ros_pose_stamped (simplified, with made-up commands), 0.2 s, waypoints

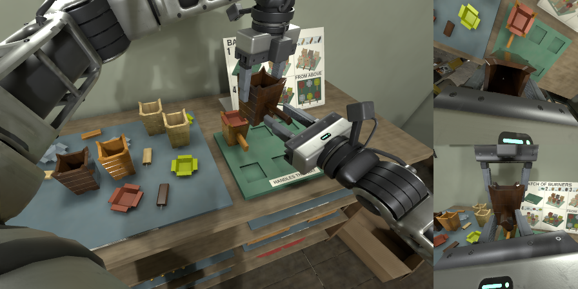R 464 69 1094, 55 83 -5, 82 -53 23, 40. L 505 127 1116, 0 0 -100, 84 -55 0, 71. Base. Head 26 45. Camera 113 36 1339, 63 32 -71, 45 -90 0
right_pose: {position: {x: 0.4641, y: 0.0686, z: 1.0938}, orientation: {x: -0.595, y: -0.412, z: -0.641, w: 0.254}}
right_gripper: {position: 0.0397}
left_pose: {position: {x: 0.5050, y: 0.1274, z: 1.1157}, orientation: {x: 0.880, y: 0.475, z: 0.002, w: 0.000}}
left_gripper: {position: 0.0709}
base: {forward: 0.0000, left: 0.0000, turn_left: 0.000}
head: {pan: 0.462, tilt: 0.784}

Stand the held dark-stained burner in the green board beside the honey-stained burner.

right_pose: {position: {x: 0.4674, y: 0.0737, z: 1.0931}, orientation: {x: -0.642, y: -0.479, z: -0.588, w: 0.111}}
left_pose: {position: {x: 0.5048, y: 0.1276, z: 1.1164}, orientation: {x: 0.880, y: 0.475, z: 0.002, w: 0.001}}
left_gripper: {position: 0.0609}
